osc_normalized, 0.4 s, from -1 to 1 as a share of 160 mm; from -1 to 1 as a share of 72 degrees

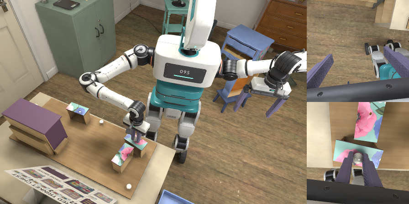R 388 -189 140, 0 0 -100, -35 -94 0, 23. L 340 300 467, 0 0 -100, 0 -100 0, 128. Base. Camera 944 -82 1106, -65 -4 -75, -16 98 8

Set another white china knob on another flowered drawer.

[0.000, 0.005, 0.000, 0.000, 0.002, -0.648, 0.99, 0.000, 0.000, 0.000, 0.000, 0.000, 0.000, -1.00, 0.000, 0.000, 0.000]
